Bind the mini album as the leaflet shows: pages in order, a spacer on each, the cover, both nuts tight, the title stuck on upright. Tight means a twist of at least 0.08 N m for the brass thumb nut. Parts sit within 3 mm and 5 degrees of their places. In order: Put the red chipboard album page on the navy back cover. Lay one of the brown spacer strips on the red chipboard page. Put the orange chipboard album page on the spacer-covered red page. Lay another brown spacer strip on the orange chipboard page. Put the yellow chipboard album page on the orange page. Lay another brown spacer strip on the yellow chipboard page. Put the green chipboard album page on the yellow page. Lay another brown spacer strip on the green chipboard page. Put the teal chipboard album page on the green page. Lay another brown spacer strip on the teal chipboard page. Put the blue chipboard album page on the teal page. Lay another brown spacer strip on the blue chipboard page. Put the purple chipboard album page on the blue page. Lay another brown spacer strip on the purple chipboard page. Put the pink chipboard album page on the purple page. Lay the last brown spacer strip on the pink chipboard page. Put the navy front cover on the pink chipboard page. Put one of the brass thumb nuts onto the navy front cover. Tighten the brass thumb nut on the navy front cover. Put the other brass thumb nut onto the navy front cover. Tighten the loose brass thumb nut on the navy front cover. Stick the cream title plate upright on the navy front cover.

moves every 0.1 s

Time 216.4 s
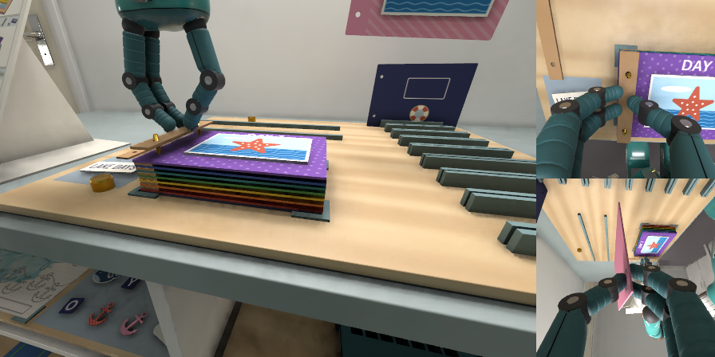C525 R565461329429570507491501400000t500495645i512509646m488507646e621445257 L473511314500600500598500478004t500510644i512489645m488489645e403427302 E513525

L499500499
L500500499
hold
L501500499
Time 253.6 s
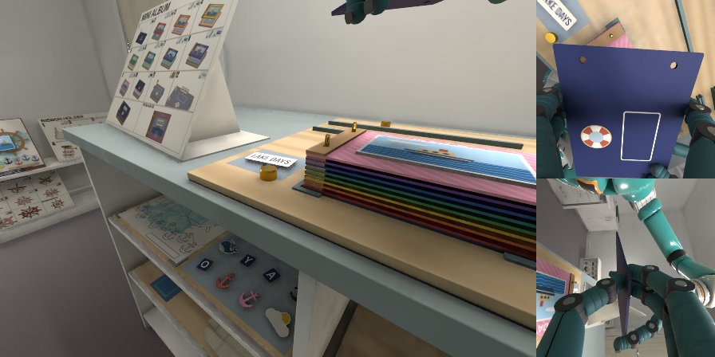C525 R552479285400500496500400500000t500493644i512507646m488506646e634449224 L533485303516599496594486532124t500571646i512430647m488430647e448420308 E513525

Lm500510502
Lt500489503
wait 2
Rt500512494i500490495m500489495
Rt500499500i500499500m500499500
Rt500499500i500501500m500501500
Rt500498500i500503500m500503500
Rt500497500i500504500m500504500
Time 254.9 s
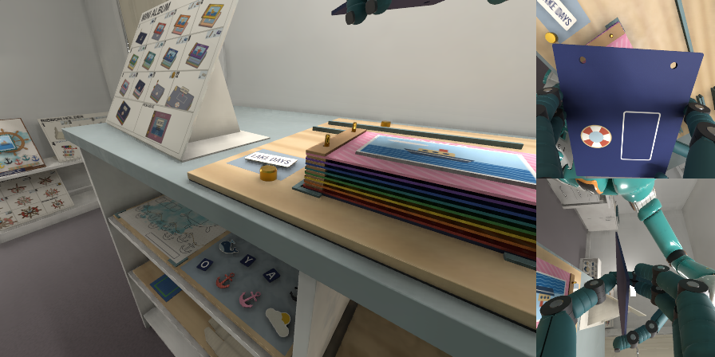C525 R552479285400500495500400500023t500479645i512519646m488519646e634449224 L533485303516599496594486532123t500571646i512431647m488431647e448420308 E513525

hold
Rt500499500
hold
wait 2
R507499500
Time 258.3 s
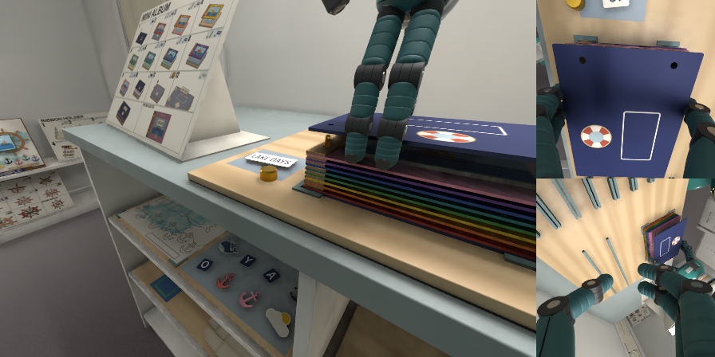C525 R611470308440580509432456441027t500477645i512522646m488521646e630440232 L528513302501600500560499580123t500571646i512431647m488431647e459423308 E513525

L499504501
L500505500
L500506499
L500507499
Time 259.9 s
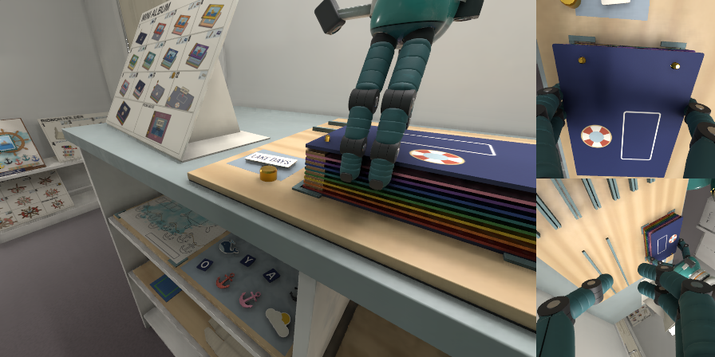C525 R611470308440580509432456441027t500477645i512522646m488521646e630440232 L528517302501600500560499580124t500572646i512431647m488431647e460425309 E513525

L502500500
L501501502
Lt500489503m500510503
L499500502
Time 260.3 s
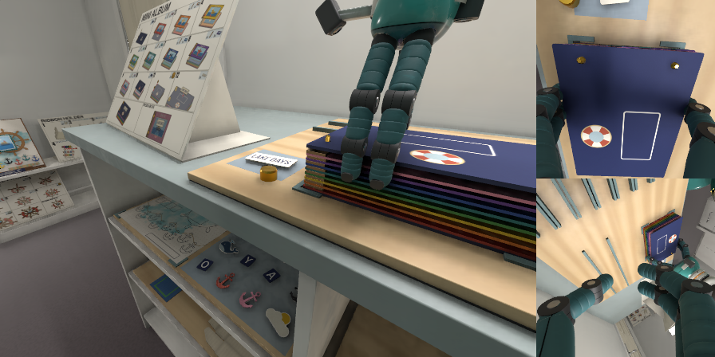C525 R611470308440580509432456441027t500477645i512522646m488521646e630440233 L528517302501600500560499580124t500571646i512431647m488430647e460426309 E513525

hold
L498501500
L499501499
hold
L500501500
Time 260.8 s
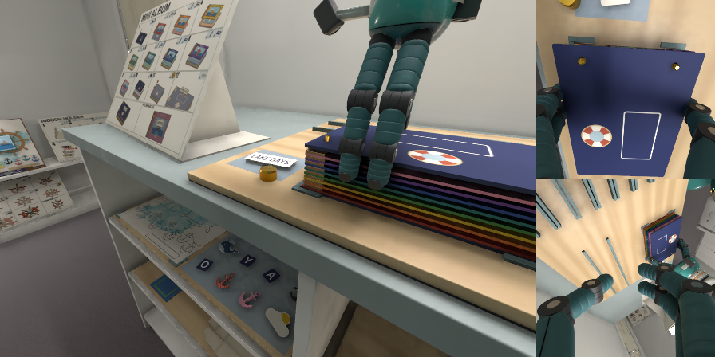C525 R611470308440580509432456441027t500477645i512522646m488521646e630440233 L528517302501600500560499580124t500572646i512431647m488431647e459425309 E513525

hold
hold
L500500500
L500499500
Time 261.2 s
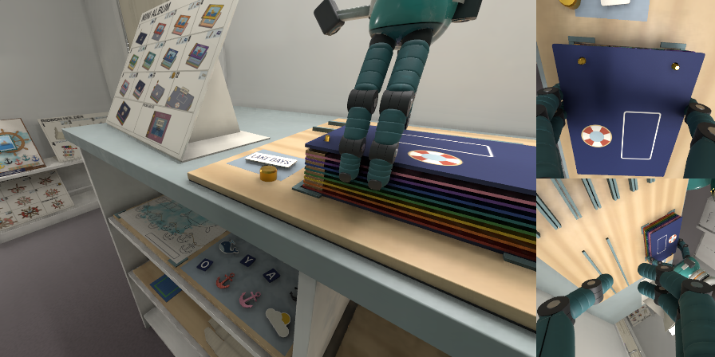C525 R611470308440580509432456441027t500477645i512522646m488521646e630440233 L528517302501600500560499580124t500572646i512431647m488431647e459425309 E513525

L501499499
hold
L501500500
L501500501
L500500502
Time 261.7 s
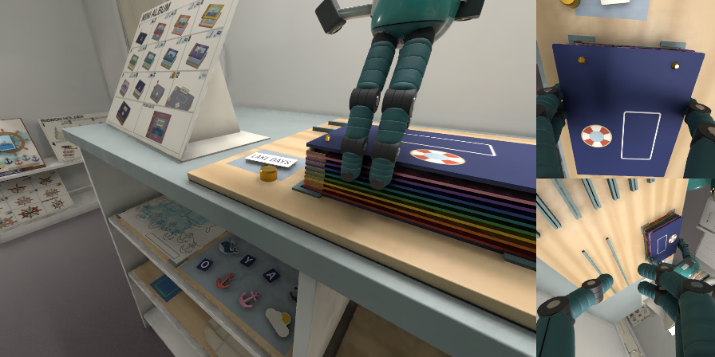C525 R611470308440580509432456441027t500477645i512522646m488521646e630440233 L528516302501600500560499580124t500572646i512431647m488431647e460425309 E513525

L499500502
hold
L498501500
L499501499
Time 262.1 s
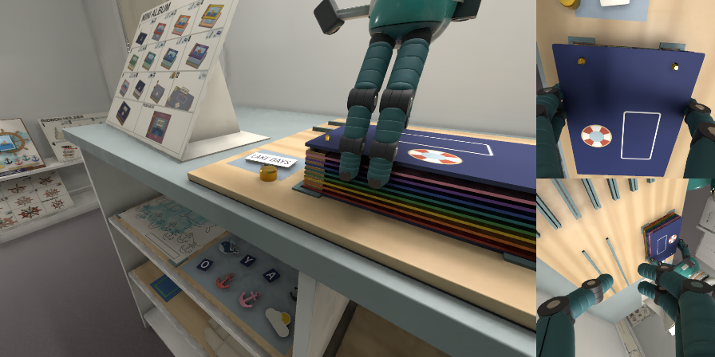C525 R611470308440580509432456441027t500477645i512522646m488521646e630440233 L528517302501600500560499580124t500572646i512431647m488431647e459425309 E513525

hold
L500500498
L501500499
L501501500
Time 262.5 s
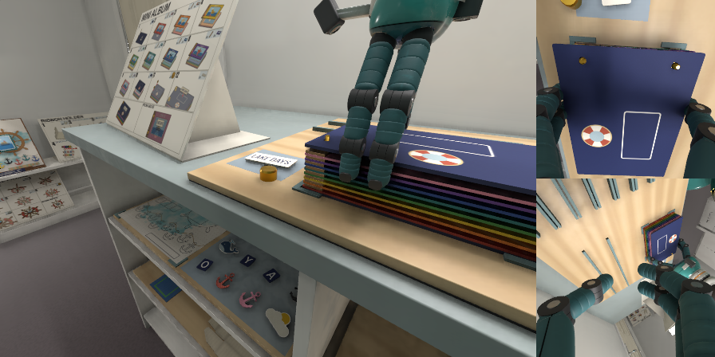C525 R611470308440580509432456441027t500477645i512522646m488521646e630440232 L528517302501600500560499580124t500572646i512431647m488431647e459425309 E513525

hold
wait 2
L500499501
hold
L500500501
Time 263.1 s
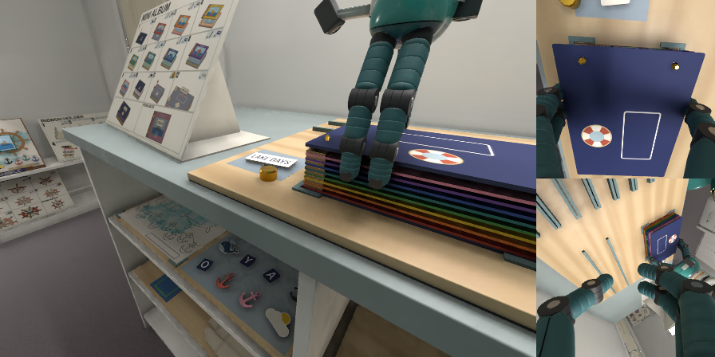C525 R611470308440580509432456441027t500477645i512522646m488521646e630440233 L528517302501600500560499580124t500572646i512431647m488431647e459425309 E513525

hold
L499500500
L499500499
hold
L501500499
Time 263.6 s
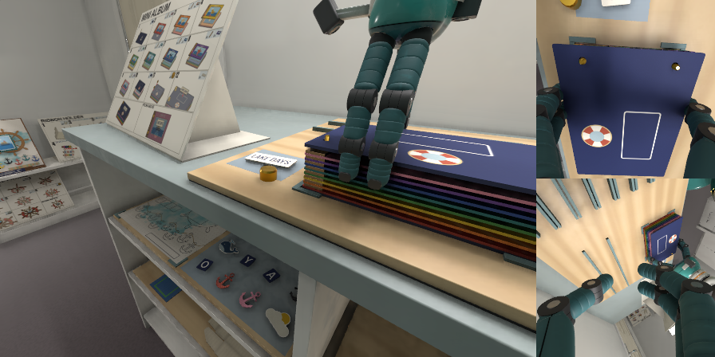C525 R611470308440580509432456441027t500477645i512522646m488521646e630440233 L528517302501600500560499580124t500572646i512431647m488431647e459425309 E513525

L502500499
hold
L501501501
L500501502
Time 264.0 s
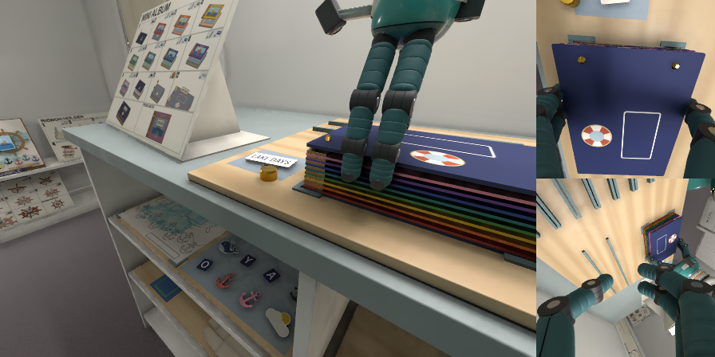C525 R611470308440580509432456441027t500477645i512522646m488521646e630440233 L528517302501600500560499580124t500572646i512431647m488431647e460426309 E513525

hold
hold
L499501500
hold
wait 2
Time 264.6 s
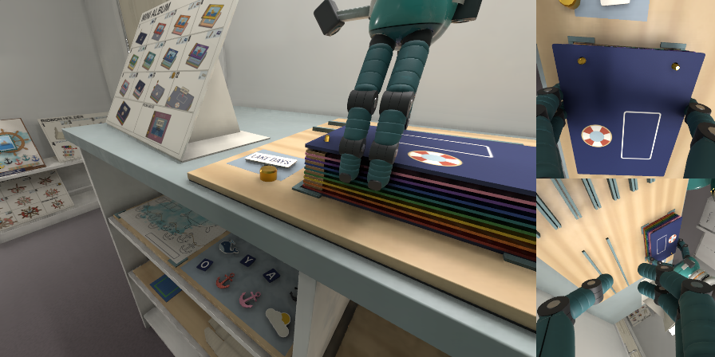C525 R611470308440580509432456441027t500477645i512522646m488521646e630440232 L528517302501600500560499580124t500572646i512431647m488431647e459426310 E513525

hold
hold
L501501500
Li500508502
L500501500
L500501500
hold
hold
L500502500
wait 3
Lt500494502i500504501m500505502
Lt500499500i500500501m500500501
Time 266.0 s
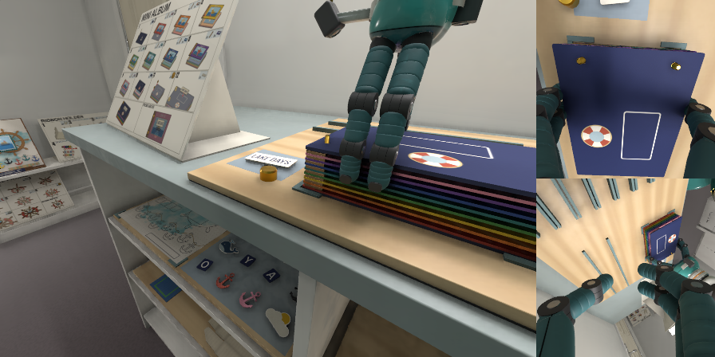C525 R611470308440580509432456441027t500477645i512522646m488521646e630440233 L528517302501600500560499580125t500572646i512430647m488430647e460426310 E513525

Lt500502500i500499500m500499500
Lt500503500i500498500m500498500
Lt500503500i500497500m500497500
Lt500507497i500492497m500492497
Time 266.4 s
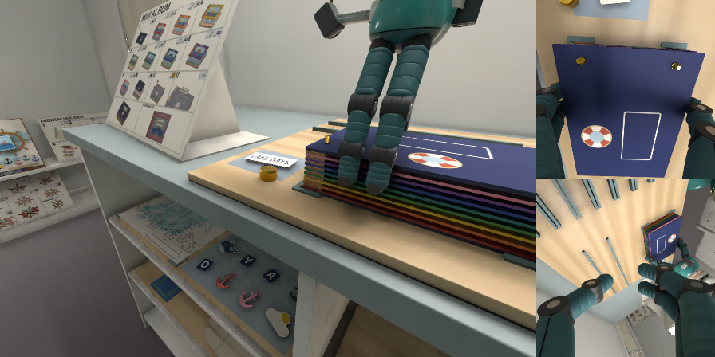C525 R611470308440580509432456441027t500477645i512522646m488521646e630440233 L528517302501600500560499580126t500576645i512426646m488426647e460426310 E513525

Lm500494497
Lt500503498
hold
hold
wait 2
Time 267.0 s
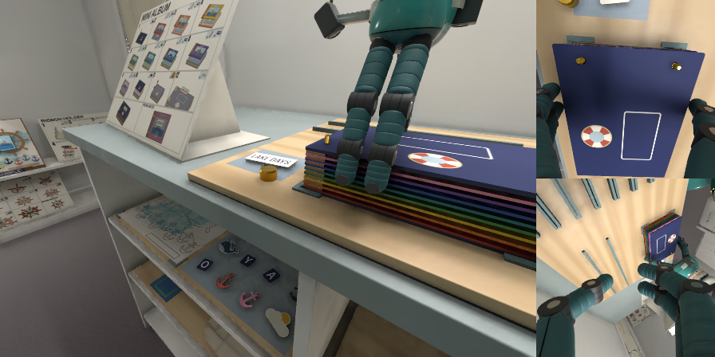C525 R611470308440580509432456441027t500477645i512522646m488521646e630440232 L528517302501600500560499580126t500580643i512421644m488421644e460426310 E513525

L500498500
L500495500
L500487500
L500475500
